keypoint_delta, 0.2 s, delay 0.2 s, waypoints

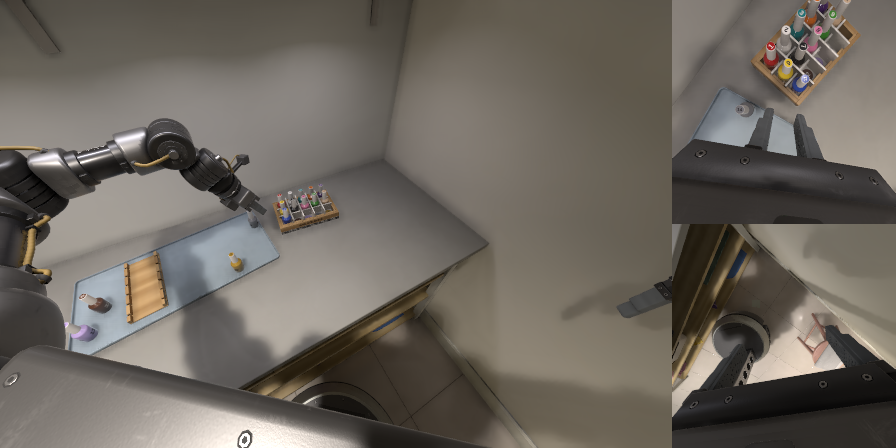R 565 386 140, 0 100 0, 98 0 -18, 110. L -241 479 502, 27 90 35, 79 1 -62, 30. Base. Head 10 48. Camera 615, 0 74 67, 100 0 0

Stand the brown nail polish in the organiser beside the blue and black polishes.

R500500500 L457504467496500507491500501 B501500499
